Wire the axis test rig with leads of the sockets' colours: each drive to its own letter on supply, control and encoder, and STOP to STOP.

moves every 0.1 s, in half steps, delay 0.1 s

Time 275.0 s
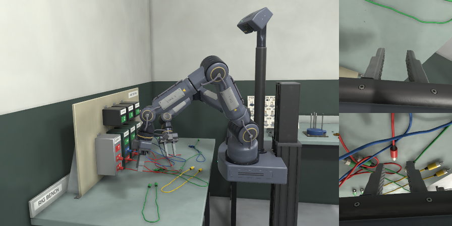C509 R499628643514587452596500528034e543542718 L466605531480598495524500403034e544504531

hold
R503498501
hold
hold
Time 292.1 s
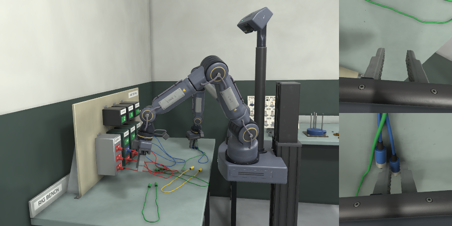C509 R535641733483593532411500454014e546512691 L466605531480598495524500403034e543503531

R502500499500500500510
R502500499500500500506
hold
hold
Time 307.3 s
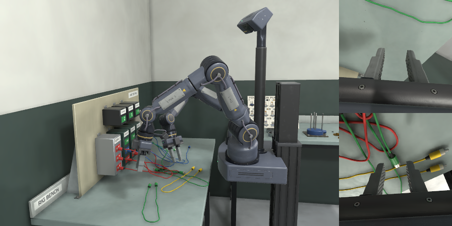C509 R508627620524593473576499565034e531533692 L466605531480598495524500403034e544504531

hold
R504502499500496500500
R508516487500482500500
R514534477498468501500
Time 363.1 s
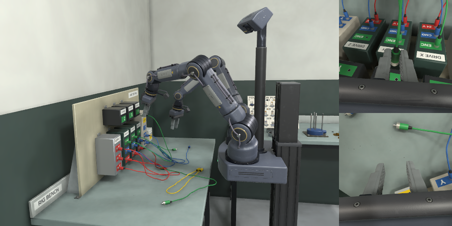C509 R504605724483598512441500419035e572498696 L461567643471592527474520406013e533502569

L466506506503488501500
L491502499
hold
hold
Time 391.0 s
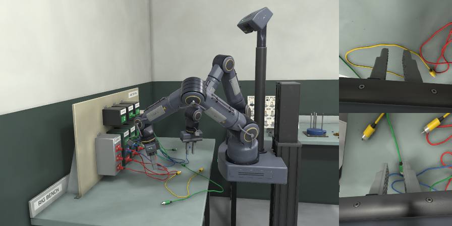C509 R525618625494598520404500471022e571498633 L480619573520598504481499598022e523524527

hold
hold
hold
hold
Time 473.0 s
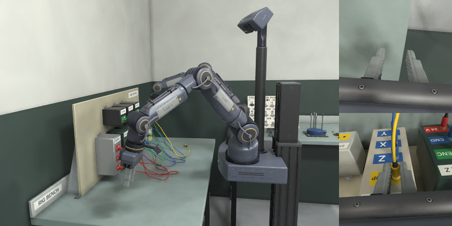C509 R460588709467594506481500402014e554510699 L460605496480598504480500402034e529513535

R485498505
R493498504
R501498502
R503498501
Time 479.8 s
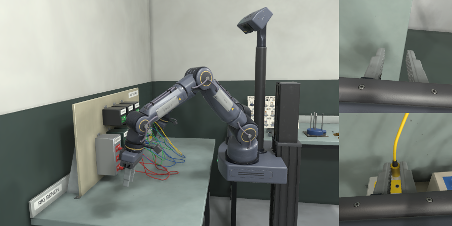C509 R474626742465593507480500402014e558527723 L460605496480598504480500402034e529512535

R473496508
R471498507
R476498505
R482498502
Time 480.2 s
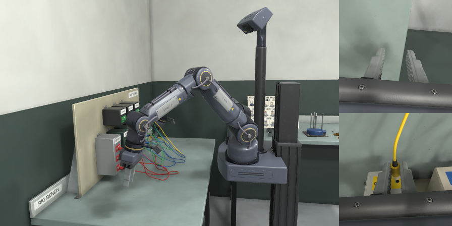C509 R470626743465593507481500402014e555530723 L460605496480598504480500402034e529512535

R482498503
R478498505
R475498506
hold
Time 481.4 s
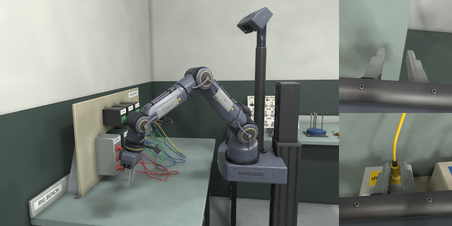C509 R466626744466594507481501402014e553532722 L460605496480598504480500402034e529513535

hold
hold
hold
hold
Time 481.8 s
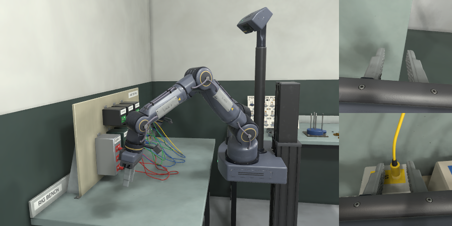C509 R466626744466594506481500402035e553533722 L460605496480598504480500402034e529512535

R512486498
R528466495502502499500
R548446493501504497500
R566434490499508496500
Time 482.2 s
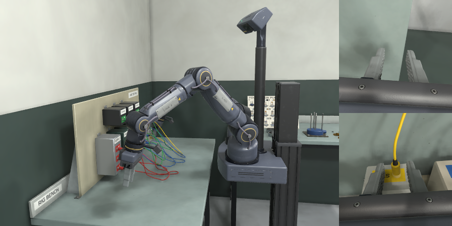C509 R470621743466594507480501402035e558526721 L460605496480598504480500402034e529512535

R585432490498518494500e564430484
R598446492497528490500e564434476
R604460497495534489500
R604472499494540487500
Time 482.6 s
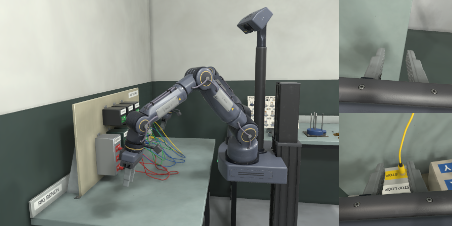C509 R489609742472595511465500406035e572511716 L460605496480598504480500402034e529513535

R590482501494538487500
R571488501495530489500
R548494500496520493500
R523496501
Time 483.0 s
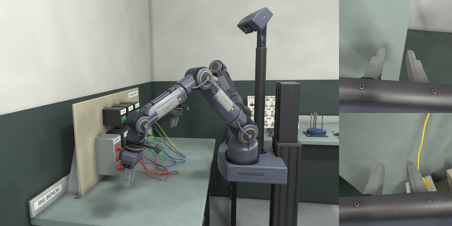C509 R505605742481597513445500417035e578505712 L460605496480598504480500402034e529513535

R506498500
hold
hold
hold
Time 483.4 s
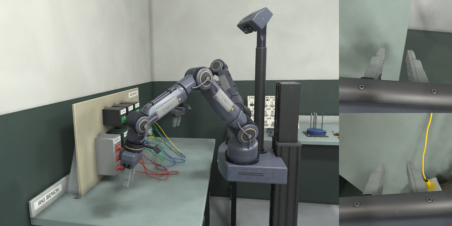C509 R508605742483598512441500419035e579504711 L460605496480598504480500402034e529513535

hold
hold
hold
hold
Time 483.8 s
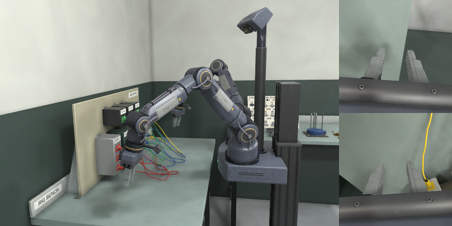C509 R508605742483598512442500419035e579504712 L460605496480598504480500402034e529513535

hold
hold
hold
hold
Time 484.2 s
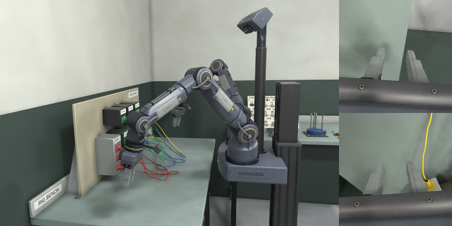C509 R508605742483598512442500419035e579504712 L460605496480598504480500402034e529513535

done
